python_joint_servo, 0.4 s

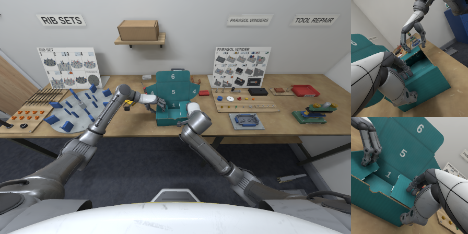R joints 15 13 -41 119 -20 -81 46, 577 -80 76, 33 1 -95, 95 2 33, 56, tips 13 14 134, 25 87 136, 6 87 135, -11 88 131. L joints 31 30 -20 95 85 -74 -50, 625 110 57, 4 -35 -93, -10 93 -36, 40, tips 15 -26 133, 25 -81 135, 7 -83 135, -11 -85 131. Torso joints 696. Base. Head 0 52. Camera 128 2 623, 62 0 -78, 0 -100 0
right.servo_j([0.265, 0.225, -0.723, 2.072, -0.353, -1.414, 0.796])
right.gripper.move(0.056)
right.move_thumb(0.013, 0.014, 0.134)
right.move_index(0.025, 0.087, 0.136)
right.move_middle(0.006, 0.087, 0.135)
right.move_ring(-0.011, 0.088, 0.131)
left.servo_j([0.548, 0.518, -0.346, 1.659, 1.488, -1.290, -0.880])
left.gripper.move(0.040)
left.move_thumb(0.015, -0.026, 0.133)
left.move_index(0.025, -0.081, 0.135)
left.move_middle(0.007, -0.083, 0.135)
left.move_ring(-0.011, -0.085, 0.131)
torso.move(0.696)
base.move(0.000, 0.000, 0.000)
head.move(0.001, 0.900)

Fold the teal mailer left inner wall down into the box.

right.servo_j([0.264, 0.225, -0.720, 2.064, -0.335, -1.419, 0.793])
right.gripper.move(0.052)
right.move_thumb(0.012, 0.014, 0.134)
right.move_middle(0.006, 0.078, 0.135)
left.servo_j([0.619, 0.517, -0.480, 1.670, 1.283, -1.361, -0.728])
left.gripper.move(0.034)
left.move_thumb(0.014, -0.029, 0.133)
left.move_index(0.025, -0.077, 0.135)
left.move_middle(0.007, -0.082, 0.135)
left.move_ring(-0.011, -0.078, 0.131)
base.move(0.000, 0.000, -0.001)
